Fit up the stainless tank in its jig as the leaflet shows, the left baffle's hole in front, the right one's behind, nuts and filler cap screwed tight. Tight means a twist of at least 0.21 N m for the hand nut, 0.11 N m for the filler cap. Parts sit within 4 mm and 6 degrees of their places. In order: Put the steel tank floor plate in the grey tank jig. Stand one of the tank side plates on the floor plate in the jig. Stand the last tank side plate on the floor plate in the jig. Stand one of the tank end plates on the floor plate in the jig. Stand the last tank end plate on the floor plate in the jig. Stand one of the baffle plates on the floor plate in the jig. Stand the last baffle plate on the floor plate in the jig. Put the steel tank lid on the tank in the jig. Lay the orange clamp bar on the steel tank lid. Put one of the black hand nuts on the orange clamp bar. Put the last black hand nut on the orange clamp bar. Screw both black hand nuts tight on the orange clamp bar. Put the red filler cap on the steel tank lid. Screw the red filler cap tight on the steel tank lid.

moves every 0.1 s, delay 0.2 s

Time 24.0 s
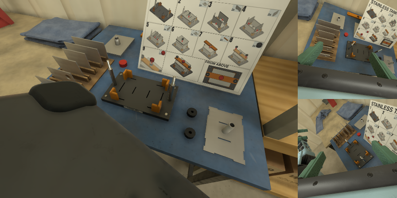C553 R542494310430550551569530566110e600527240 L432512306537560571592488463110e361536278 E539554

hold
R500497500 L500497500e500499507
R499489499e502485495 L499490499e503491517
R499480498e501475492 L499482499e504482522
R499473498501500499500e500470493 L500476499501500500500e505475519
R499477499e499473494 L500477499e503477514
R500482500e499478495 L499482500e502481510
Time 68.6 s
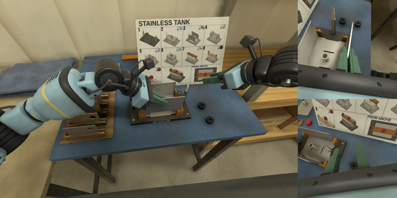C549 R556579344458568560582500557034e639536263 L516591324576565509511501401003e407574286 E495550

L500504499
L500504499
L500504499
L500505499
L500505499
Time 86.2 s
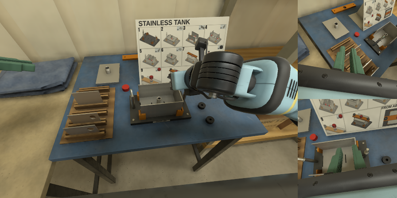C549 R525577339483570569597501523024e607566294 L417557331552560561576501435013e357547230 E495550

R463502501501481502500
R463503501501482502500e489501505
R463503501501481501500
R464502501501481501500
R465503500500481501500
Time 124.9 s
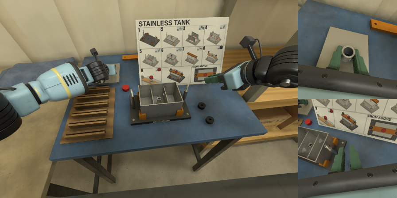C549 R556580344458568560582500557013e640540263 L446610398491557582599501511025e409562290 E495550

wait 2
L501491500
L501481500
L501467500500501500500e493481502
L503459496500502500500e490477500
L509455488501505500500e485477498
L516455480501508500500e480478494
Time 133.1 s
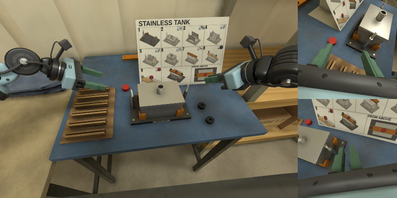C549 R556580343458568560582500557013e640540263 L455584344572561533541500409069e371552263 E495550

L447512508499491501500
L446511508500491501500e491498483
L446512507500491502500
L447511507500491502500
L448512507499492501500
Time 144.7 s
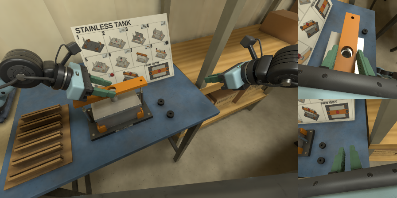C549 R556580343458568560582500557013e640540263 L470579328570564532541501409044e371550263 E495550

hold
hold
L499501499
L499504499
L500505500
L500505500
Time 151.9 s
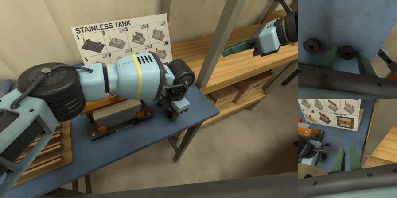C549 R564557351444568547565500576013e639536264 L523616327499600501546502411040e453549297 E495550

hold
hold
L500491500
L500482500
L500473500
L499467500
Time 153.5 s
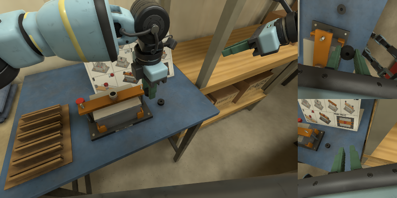C549 R564557351444568547565500576013e639536264 L498579324499600501547502412030e428528297 E495550

L448498493500499500500
L448498493
L448498494
L449498494499499501500e460499476
L452498494
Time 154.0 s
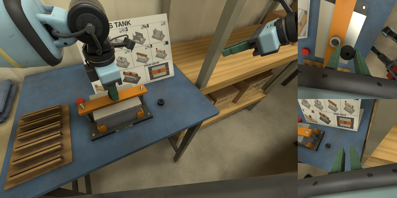C549 R564557351444568547565500576013e639536264 L470577320500600501548501412030e402528289 E495550

L457499495
L465502496
L474506497
L485510498
L494513499
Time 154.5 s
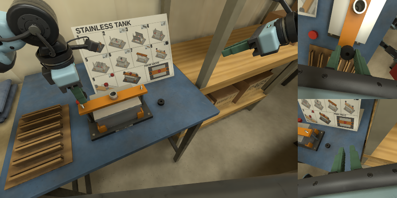C549 R564557351444568547565500576013e639536264 L447578318499600500549501413030e384530277 E495550

hold
L500503500
hold
L500500500
hold
L500502500
L500505500
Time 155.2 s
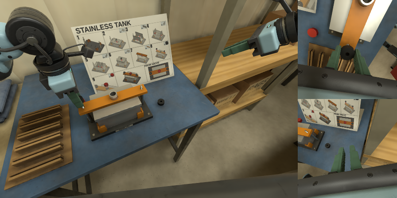C549 R564557351444568547565500576013e639536264 L444582317499600500549501413030e381532274 E495550

L500506500
L500505500
L500505500
L500505500
L500505500
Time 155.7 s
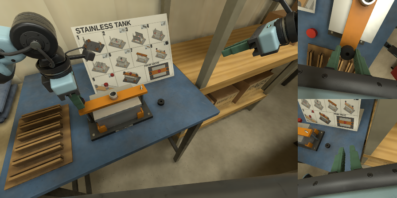C549 R564557351444568547565500576013e639536264 L444584317499600500549501413030e381533274 E495550

L500505500
L500505500
L500505500
L500503500500500500500
hold
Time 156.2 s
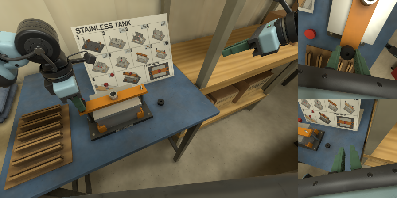C549 R564557351444568547565500576013e639536264 L444587317499600500549501413030e380535274 E495550

hold
R494505499499500498540
R488510498497499496540
R482515498495499493540
R477518498493499491528
R471522496492498489500e481490528
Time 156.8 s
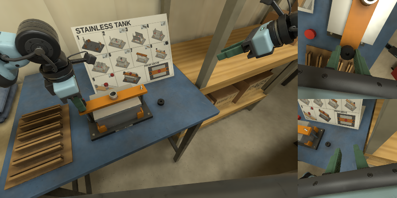C549 R561560350447572545564500577037e638536266 L444587317499600500549501413030e380535274 E495550

R468526496491498488500
R465528495490498487500
R464529495489498486500
R464529495490498486500
R464529495490498486500
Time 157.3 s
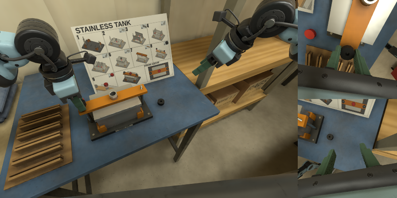C549 R544573348463588530561499579058e626531281 L444586317499600500549501413030e380535274 E495550

R465528494490498486500e453496532
R465528494490498486500e450497529
R466526495490498487500e448499525 Le500498500
R469525495491498488500
R475522497493498491500
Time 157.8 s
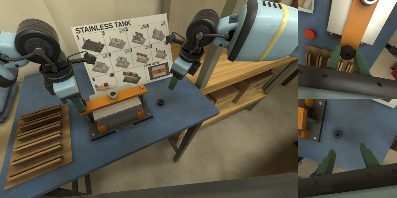C549 R525588345487599510558500582058e602529300 L444586317499600500549501413030e380535274 E495550

R483522497495499493500
R491518499
R496514500499500499500
R500508500
R500503500
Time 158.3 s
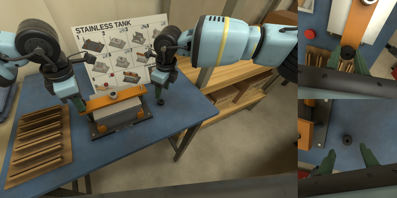C549 R515600343499600500556500583058e582533307 L444587317499600500549501413030e380534274 E495550

hold
hold
R500506501
R500513501
R500518501
R499520501500501500500
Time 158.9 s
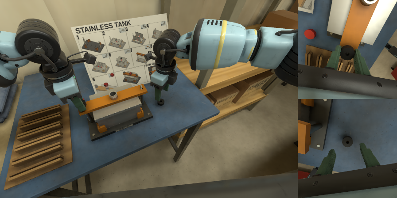C549 R515602343499600500556501583058e582534308 L444587317499600500549501413030e380534274 E495550

R499521501
R500520500
R500516500
R500512500
R500507500
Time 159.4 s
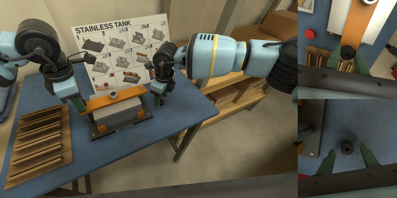C549 R515612344499600499557501582058e581540308 L444587317499600500549501413030e380534274 E495550

hold
hold
R500500500500500500460
R500500500500500500460
R500500500500500500460
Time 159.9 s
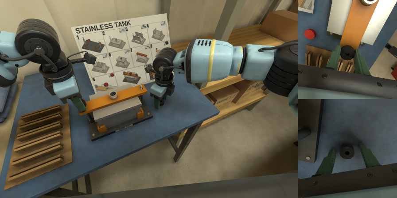C549 R515616344499600500557501582058e580542308 L444587317499600500549501413030e380534274 E495550

R500500501500500500461
hold
R499500500
hold
hold
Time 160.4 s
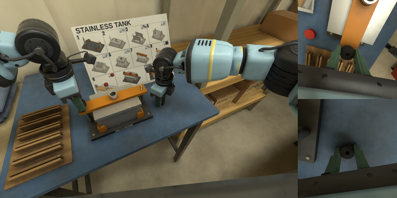C549 R515616344499600500557501582031e581542308 L444587317499600500549501413030e380534274 E495550

hold
R500492500
R500483500
R500473501
R500467500e501480499
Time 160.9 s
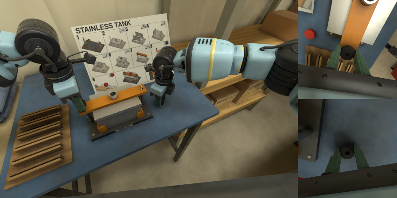C549 R515614343499600500557501582031e581541308 L444587317499600500549501413030e380534274 E495550

R498459500
R495454500
R486453498
R476458496
R467467494
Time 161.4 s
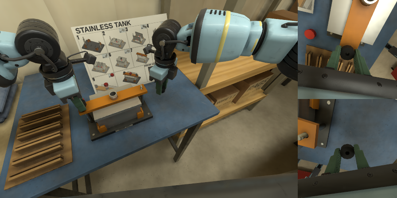C549 R513593343499600500557501582031e581531307 L444587317499600500549501413030e380534274 E495550

R464476494
R468485494500499500500
R474493496
R484503498
R494510499
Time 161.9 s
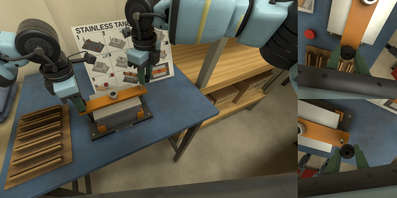C549 R497578340499600499556501583031e568524308 L444587317499600500549501413030e380534274 E495550

R499509500
hold
hold
hold
R500501501
R500503501
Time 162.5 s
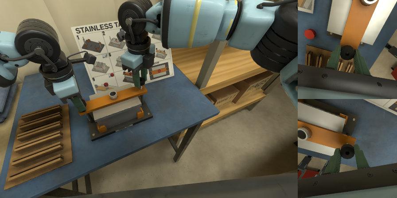C549 R494581340499600499556501583031e564525308 L444587317499600500549501413030e380534274 E495550

R500505501
R500506500
R500506500
R500505500
R500505500
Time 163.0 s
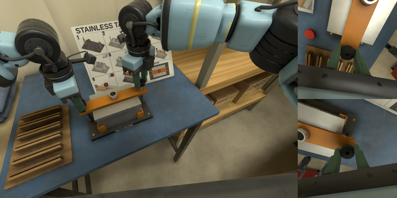C549 R494583340499600500556501583031e564526308 L444587317499600500549501413030e380534274 E495550

R500505500
R500505500
R500505500
hold
R500502501
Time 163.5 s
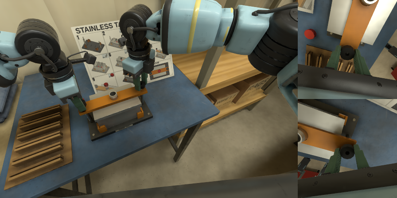C549 R494586340499600499556501583031e564527308 L444587317499600500549501413030e380534274 E495550

hold
hold
R500500500 L500500500
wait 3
R500500501500500500515 L500500501500500500515
R500500501500500500509 L500500500500500500510
hold
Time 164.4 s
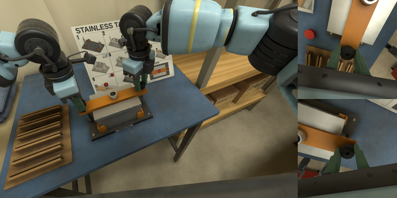C549 R494586340499600499556501583031e564527308 L444586317499600500549501413030e380534274 E495550

hold
R500501499500492500500 L500501500500492500500
R500501500500473500500 L500502500500473500500
R500501500500457500500 L500502500500457500500
R500501500500451500500 L500501500500451500500
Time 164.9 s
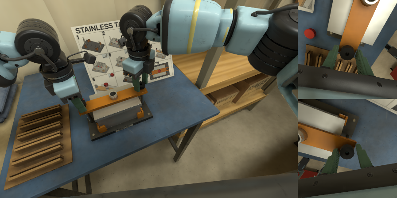C549 R494586340499600500552501585040e564528308 L444587317499600500553501415040e380534274 E495550

R500501500500450500500 L500500500500450500500e499497499
R500500500500450500500 L500500500500450500500
R500500500500450500500 L500500500500450500500
R500500500500451500500 L500500500500451500500e501496500
R500501500500451500500 L500500500500451500500
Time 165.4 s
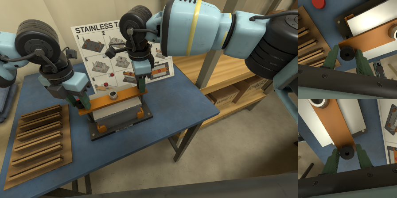C549 R494586340500600500468500595040e564530309 L444587317499600501599501486040e380533274 E495550

R500501500500450500500 L500500500500450500500
R500501500500450500500 L500501500500450500500
R500499500500450500500e500499500 L500500500500450500500e501495500
R500500500500450500500 L500500500500450500500
R500500500500450500500 L500500500500450500500
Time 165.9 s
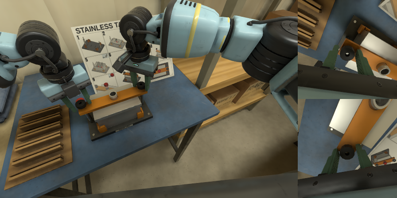C549 R494587340500600500405500531040e564533309 L444587317499600501571500571040e380533274 E495550

R500500500500458500500 L500501500499458500500
R500500500500477500500 L500500500499477500500
hold
hold
R500500500500500500460 L500500500500500500460
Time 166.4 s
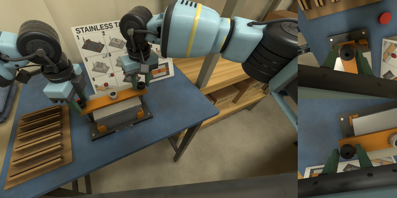C549 R494587340499600500410499457040e565533309 L444587317499600500502500600040e381531274 E495550

hold
hold
hold
R500500500500508500500 L500500500500508500500
R500500500500527500500 L500500500501529500500e499499499
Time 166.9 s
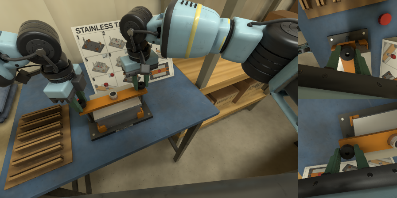C549 R494587340499600500410499456031e565533309 L444587317499600500501500600031e381531274 E495550

R500500500500543500500 L500500500500546500500
R500500500500549500500 L500500500500552500500
R500500500500550500500 L500500500500553499500
R500500500500550500500e499494499 L500500500500553500500e499502500
R500500500500550500500 L500500500500552500500
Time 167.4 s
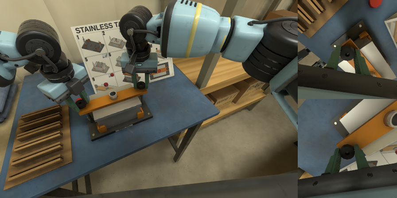C549 R494586340500600500400500509031e565533309 L444587317499600500556500583031e381532274 E495550

R500500500500550500500 L500500500500552499500
R500500500500550500500 L500500500500553499500e499500499
R500500500500551500500 L500500500500553500500
R500500500500550500500 L500500500500553499500
R500500500500550500500 L500500500500553499500
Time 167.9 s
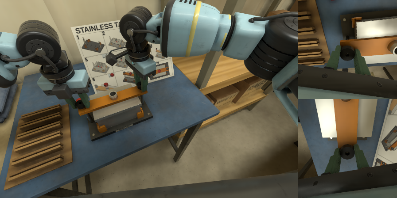C549 R494587340500600500448500586031e564531309 L444587317499600500600501499031e380533274 E495550

R500501500500550500500 L500500500500553500500
R500501501500550500500e499493499 L500500500500553500500e500500500
R500501501500550500500 L500500500500553499500
R500501501500550500500 L500500500500552499500
R500501501500550500500 L500500500500553500500
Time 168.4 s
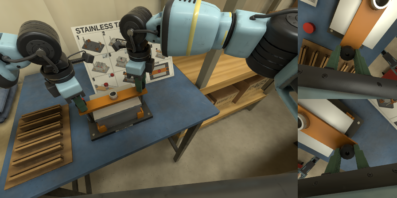C549 R494587340500600500539500592031e564528309 L444587317499600500554501416031e380535274 E495550

R500501501500550500500 L500500500500553500500e500500500
R500501501500551500500 L500500500500553500500
R500501501500551500500 L500500500500553500500
R500501501500550500500 L500500500500553500500
R500501501500550500500 L500500500500553500500e500500500
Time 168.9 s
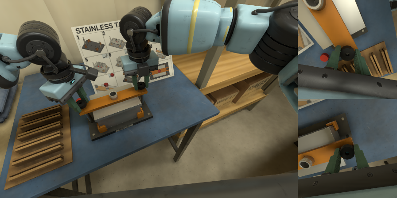C549 R494587340499600500597501524031e564526308 L444587317499600501460500408031e380536275 E495550

R500501501500550500500 L500501500500553500500
R500501501500550500500 L500501500500552500500
R500501501500550500500e498491498 L500501500500552500500
R500501501500550500500 L500501500500553500500e500500500
R501501501500550500500 L500501500500553500500
